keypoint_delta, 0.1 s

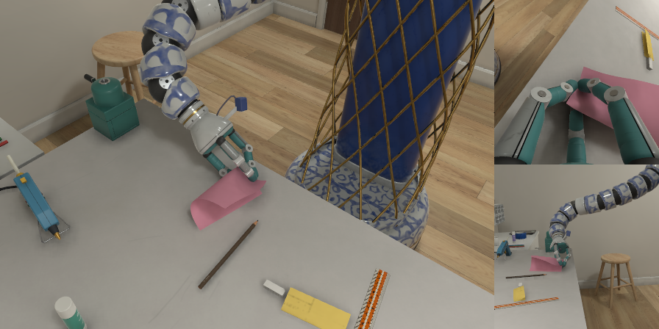R 9 592 586, 68 58 -44, -56 2 -83, 0, tips 0 -6 147, 8 5 147, -6 3 148. Camera 618, 0 69 72, 100 -1 0

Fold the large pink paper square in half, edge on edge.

R499495501493519521479520501t500517490i480488486m522489485
